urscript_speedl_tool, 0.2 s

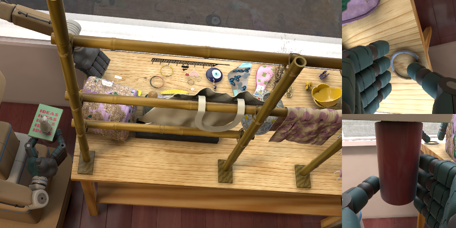R -328 1714 689, 6 2 100, 100 3 -6, 61, tips 0 -45 180, 43 41 183, 14 41 183, -14 41 183, -43 41 183. L -160 1663 983, 31 94 -12, -87 34 35, 29, tips 0 28 180, 43 -26 183, 14 -26 183, -14 -26 183, -43 -26 183. Camera 2448, 10 90 43, 99 -11 0

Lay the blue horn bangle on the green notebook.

speedl(in_tool([0.000, 0.000, 0.000, 0.00, 0.00, 0.00]), a=5) # right
rq_move(181) # right
set_thumb([0.000, 0.000, 0.000]) # right
set_index([0.000, 0.000, 0.000]) # right
set_middle([0.000, 0.000, 0.000]) # right
set_ring([0.000, 0.000, 0.000]) # right
set_little([0.000, 0.000, 0.000]) # right
speedl(in_tool([-0.002, 0.000, -0.004, 0.00, 0.00, 0.00]), a=5) # left
rq_move(192) # left
set_thumb([0.000, 0.000, 0.000]) # left
set_index([0.000, 0.000, 0.000]) # left
set_middle([0.000, 0.000, 0.000]) # left
set_ring([0.000, 0.000, 0.000]) # left
set_little([0.000, 0.000, 0.000]) # left
